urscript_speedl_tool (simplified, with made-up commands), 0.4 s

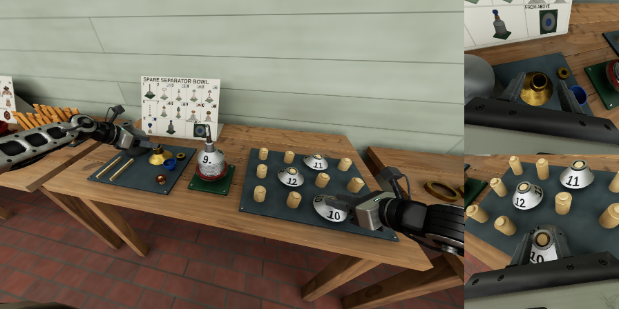R 304 388 268, -29 65 71, 92 0 38, 37. L -328 353 511, 50 65 57, 76 -1 -65, 60. Camera 445, 0 63 78, 100 0 0

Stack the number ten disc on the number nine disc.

right: speedl(in_tool([0.089, -0.016, -0.052, 0.00, 0.00, 0.00]), a=5)
right: rq_move(191)
left: speedl(in_tool([0.000, 0.000, 0.000, 0.00, 0.00, 0.00]), a=5)
left: rq_move(117)
